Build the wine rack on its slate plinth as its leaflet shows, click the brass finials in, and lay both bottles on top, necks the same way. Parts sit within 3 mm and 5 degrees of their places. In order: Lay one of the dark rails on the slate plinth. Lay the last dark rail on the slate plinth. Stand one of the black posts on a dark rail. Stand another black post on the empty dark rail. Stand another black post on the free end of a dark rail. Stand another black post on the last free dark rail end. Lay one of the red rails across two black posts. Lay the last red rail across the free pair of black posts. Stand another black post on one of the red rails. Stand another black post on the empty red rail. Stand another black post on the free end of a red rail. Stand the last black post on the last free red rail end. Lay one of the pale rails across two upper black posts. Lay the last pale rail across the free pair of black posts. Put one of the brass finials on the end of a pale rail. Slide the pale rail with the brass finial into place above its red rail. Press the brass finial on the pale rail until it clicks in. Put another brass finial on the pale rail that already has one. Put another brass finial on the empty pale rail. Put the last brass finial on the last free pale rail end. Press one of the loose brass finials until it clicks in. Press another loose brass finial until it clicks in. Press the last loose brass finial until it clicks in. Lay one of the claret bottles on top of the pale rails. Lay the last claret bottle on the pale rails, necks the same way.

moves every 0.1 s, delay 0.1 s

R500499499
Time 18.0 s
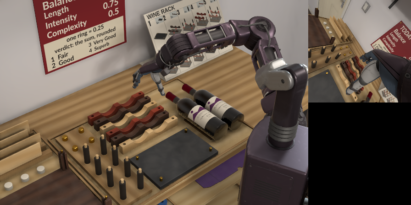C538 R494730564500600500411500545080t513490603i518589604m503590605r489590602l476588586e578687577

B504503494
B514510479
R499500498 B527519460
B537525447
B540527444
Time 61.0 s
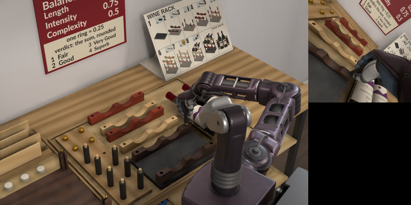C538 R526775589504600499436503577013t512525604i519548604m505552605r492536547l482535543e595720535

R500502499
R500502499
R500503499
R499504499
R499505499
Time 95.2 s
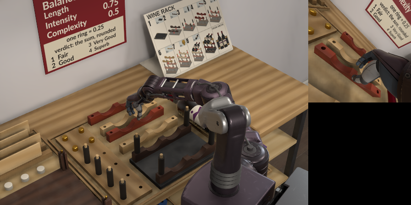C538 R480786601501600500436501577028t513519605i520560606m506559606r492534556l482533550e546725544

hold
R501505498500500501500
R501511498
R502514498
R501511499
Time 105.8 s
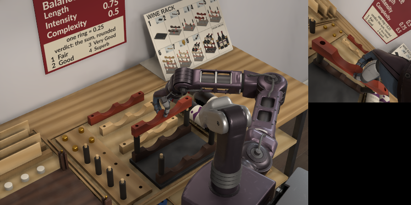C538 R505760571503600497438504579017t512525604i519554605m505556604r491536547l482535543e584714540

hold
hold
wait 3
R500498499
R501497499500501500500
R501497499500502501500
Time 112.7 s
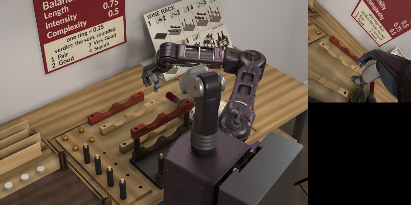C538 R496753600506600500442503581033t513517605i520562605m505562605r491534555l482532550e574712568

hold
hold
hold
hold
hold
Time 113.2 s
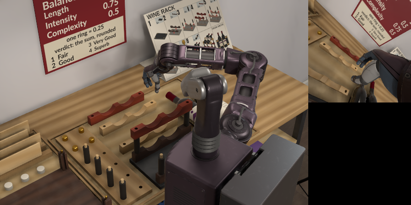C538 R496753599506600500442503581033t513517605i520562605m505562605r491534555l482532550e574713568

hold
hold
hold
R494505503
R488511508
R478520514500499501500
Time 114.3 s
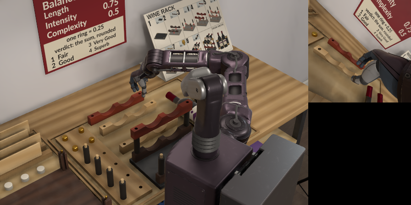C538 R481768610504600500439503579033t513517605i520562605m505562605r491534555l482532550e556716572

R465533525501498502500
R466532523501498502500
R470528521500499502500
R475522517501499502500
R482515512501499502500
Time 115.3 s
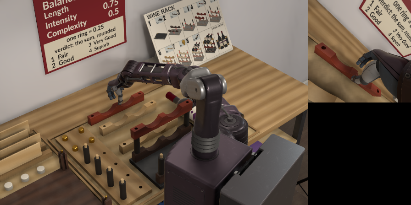C538 R460787625500600500436500577033t513517605i520562605m505562605r491534555l482532550e529727570

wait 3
R501498498
hold
hold
R500499498
hold
hold
R500506499
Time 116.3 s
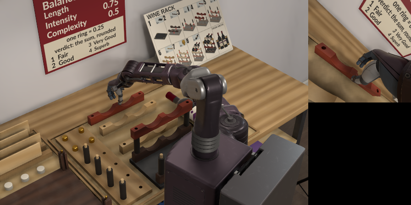C538 R460786625500600500436500577033t513517605i520562605m505562605r491534555l482532550e529727570

R499513500
R499516500
R500513500t500506500i500496500m500495500
R501510499
R500508499i500496500
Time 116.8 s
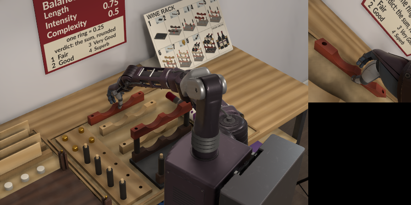C538 R460793626500600500436500577026t513520605i520560605m505559605r491534555l482532550e527731569

Rt500505500i500496500m500495500
Rt500505500i500496500m500495500
Ri500496500
Rt500499500i500496500m500501500
Rt500505499i500499500m500498499
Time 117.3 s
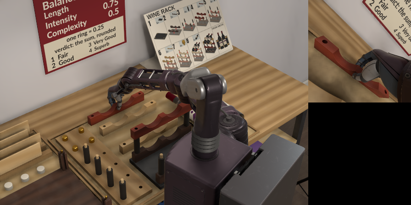C538 R460794626500600500436500577020t513523605i520556605m505556606r491534555l482532550e526732568

Rt501513496i499496499m500494498r500500499l500501499
Rt502521493i499493498m499490497r500500498l501500498
R501499498t502521492i499491497m499490496
Ri499490497m499489496r500500498l501501498
Rt502519493r500500498l501500498
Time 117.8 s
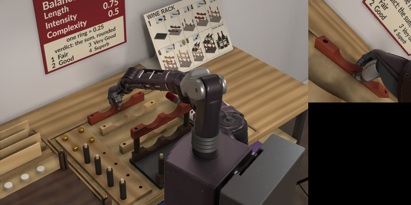C538 R460794625500600500436500577017t513526604i520555605m505555605r492534553l482533548e527732568

Rr500500498
R500496499t501519493r500500498l500500498
R500491499
R500486498r500500498l500500498
R500486498
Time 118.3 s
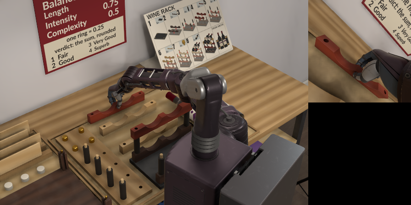C538 R460792626500600500436500577017t513526604i520555605m505555606r492534550l482533545e527730569

R500489498
Rr500501498l500501499
R500497498
hold
hold
R501497499
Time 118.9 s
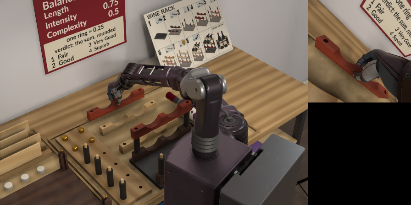C538 R460789625500600500436500577017t513526604i520555605m505555606r492535548l482534544e528729569

R501493499r500501499l500501499e500492500
R500487498e499486500
R500481498e499480500
R500476498e500478500
R500470499e502476500
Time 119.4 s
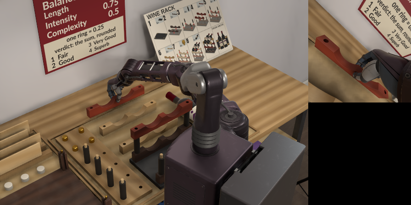C538 R460783626500600500436500577017t513526604i520555605m505555606r492536547l482535543e528722569

R500471498e501477501
R501476498e501478500
R501477498e500477500
R501476499e500477500
R500476498e500477500
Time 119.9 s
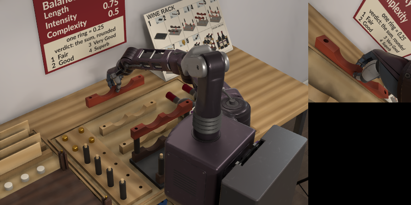C538 R460770626500600500436500577017t513526604i520555605m505555606r492536547l482535543e528710569

R500478498e499480500
R500477498e500479500
R500477498e500479500
R501478498e500479500
R501477498e500478500
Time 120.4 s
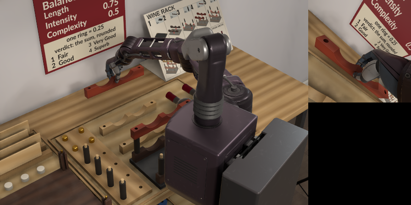C538 R460760625500600500436500577017t513526604i520555605m505555606r492536547l482535543e528700569

R501474499e500476500
R500474499e500475499
R500475498e499476500
R500474498e500476500
R500476498e500477500
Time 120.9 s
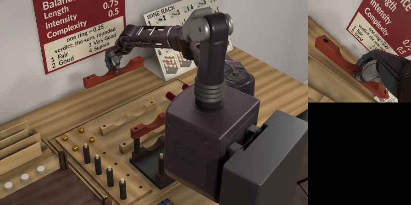C538 R460749626500600500436500577017t513526604i520555605m505555606r492536547l482535543e528688569

R500479498e501480499
R500485498e498484499
R500490498t500518494i499490497e498489499
hold
R500498498
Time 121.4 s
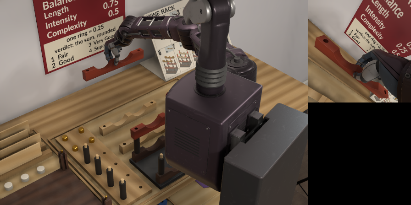C538 R460743626500600500436500577017t512526604i520555605m505555606r492536547l482535543e528681569

hold
hold
hold
B499501500
B491506500
Rt502519494 B479516500
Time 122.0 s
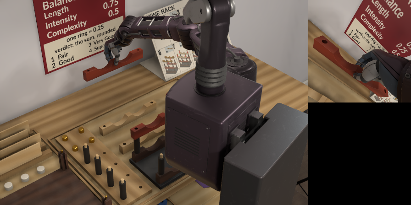C538 R460743625500600500436500577017t512525604i520555605m505555606r492536547l482535543e528681568

B466526499
B459532499
B457532499
B463527500
B474519500
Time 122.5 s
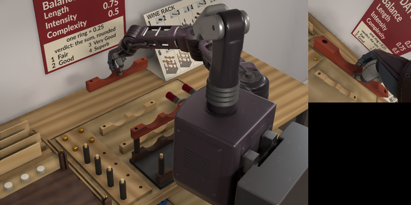C538 R466741602500600500436500577017t512525605i520555605m505555605r492536547l482535543e534681545

hold
hold
hold
hold
hold
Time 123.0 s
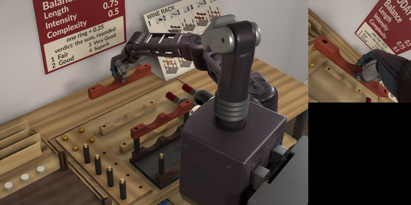C538 R467743599500600499437501577017t512525605i520555605m505555605r492536547l482535543e535682542

hold
hold
hold
hold
hold
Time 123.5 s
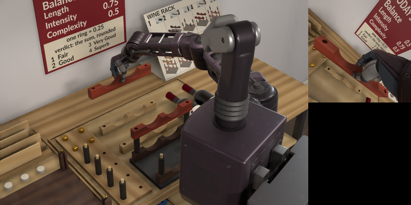C538 R468742598500600500436500577017t512525605i520555605m505555605r492536547l482535543e535681542

hold
R507499492
R515500486
R526502476
R534503468
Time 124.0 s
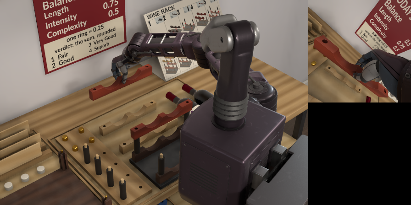C538 R471743596500600500436500577017t512525605i520555605m505555605r492536547l482535543e543679544

R540504461
R542504459
R542505459
R542505459t503519493i498490496m500489495
R542505460500500499500
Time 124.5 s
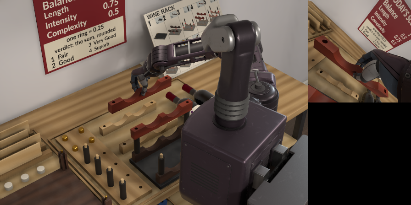C538 R490745578500600501437499577017t512525605i520555605m505555605r492536547l482535543e569678544

R543505459
R543506459
R542506460
R541506461
R540505462
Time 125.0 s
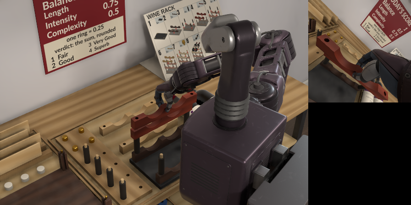C538 R510748560500600501437499577017t514525605i519554605m505554605r492536547l482535543e590678538

R535505466
R529506472
R519513481
R511519489t500520493i499491497m500491496
R504520495
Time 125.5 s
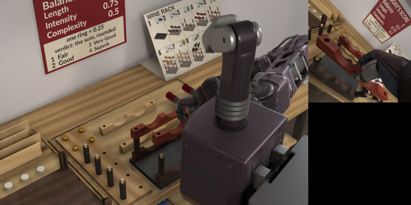C538 R525752546500600501437499577017t514525605i519554605m505554605r492536547l482535543e600678532

R500516498
R499509499
hold
hold
hold
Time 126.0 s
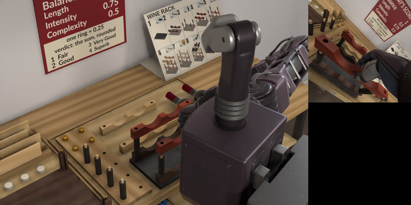C538 R526758546500600500437500577017t513525605i519554605m506554605r492536547l482535543e598679533

hold
hold
R498500500
hold
hold
R499499500
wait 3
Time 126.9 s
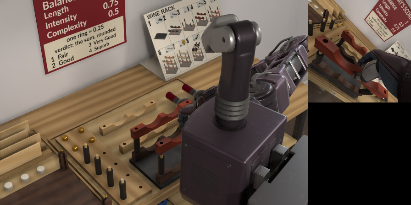C538 R525758546500600500437500577017t513525605i519554605m506554605r492536547l482535543e598679533

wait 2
R500501498500500499500
R499503498
R499505497499499498500
R499504498
R499503499
R499503499
